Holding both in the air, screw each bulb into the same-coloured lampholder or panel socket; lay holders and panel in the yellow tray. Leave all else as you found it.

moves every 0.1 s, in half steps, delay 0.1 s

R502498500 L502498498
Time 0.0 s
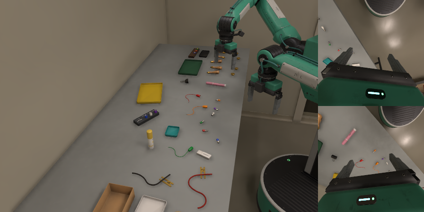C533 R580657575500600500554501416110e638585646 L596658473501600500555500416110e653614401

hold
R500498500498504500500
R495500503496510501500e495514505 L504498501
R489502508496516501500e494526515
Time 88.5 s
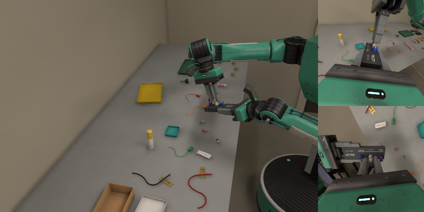C533 R550652483525592470427538557019e564641579 L556656472439537570575499566043e666656385

R502498500503512496500
R502498500512546486500
R502498500524582473500e500484502
R502498500529602468497
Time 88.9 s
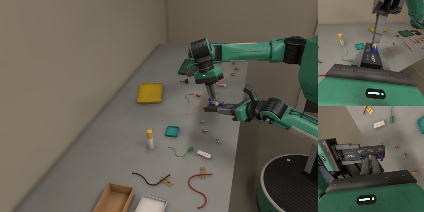C533 R550652483525592469438540568009e564640579 L556656472439537570575499566043e666656385

R504496501529606466497
R504498501529604468497
R502498500531604466497e500484500 Le500506502
R502498498531606466497
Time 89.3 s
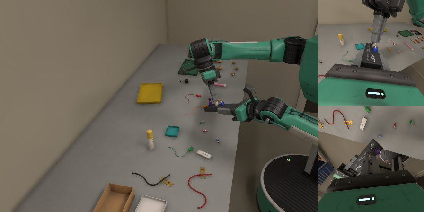C533 R550652483525592469511529595009e564638581 L556656472439537570575499566043e666656385

R502498500529604468497
R504498501529604468497
R502498500529604466500e500484498
R502498500529606466500
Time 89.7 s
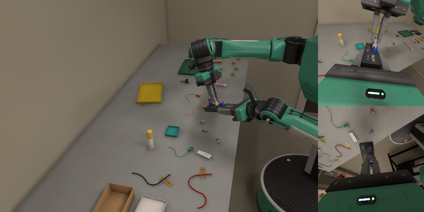C533 R550652483525592469572504569009e564635582 L556656472439537570575499566043e666656386

R504496501529606466500
R504496501529604466500e500482498
R504498501529604466500
R502498500529604466500
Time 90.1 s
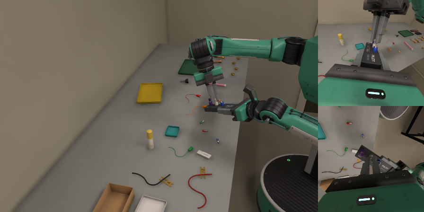C533 R550652483525592470595470488009e565631583 L556656472439537570575499566043e666657386

R504498501529604466500e502488502
R504498501529604466500
R504498501529606466500
R504498501529604466500e502484500
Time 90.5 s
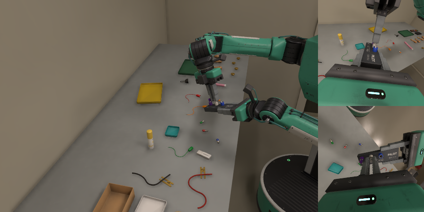C533 R550652483525592470549461422009e565628584 L556656472439537570575499566043e666656386

R502498500529604468500
R502496500529604468500
R504498501529604466500e502482498
R504498501527604465500
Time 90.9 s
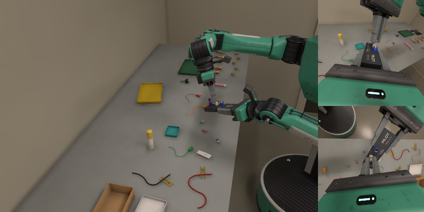C533 R550652483525592470472477407009e566625584 L556656472439537570575499566043e666656386

R502496500527598469500
R502496500517562480500
R504498499507526493500
hold
